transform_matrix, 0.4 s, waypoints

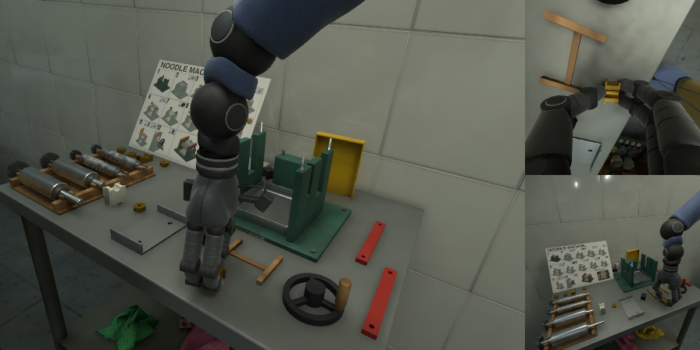R 478 -420 822, -3 1 -100, -98 21 3, 18, tips 0 -22 176, 15 19 177, -15 19 178. Camera 60 -482 1193, 91 -1 -42, 3 -100 8
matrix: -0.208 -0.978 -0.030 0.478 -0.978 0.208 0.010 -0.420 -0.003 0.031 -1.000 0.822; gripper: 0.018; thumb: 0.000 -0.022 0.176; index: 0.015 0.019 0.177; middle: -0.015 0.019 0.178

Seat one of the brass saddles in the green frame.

matrix: -0.209 -0.977 -0.032 0.478 -0.978 0.209 0.010 -0.420 -0.003 0.034 -0.999 0.862; gripper: 0.004; thumb: 0.000 -0.006 0.169; index: 0.015 0.007 0.173; middle: -0.015 0.006 0.173
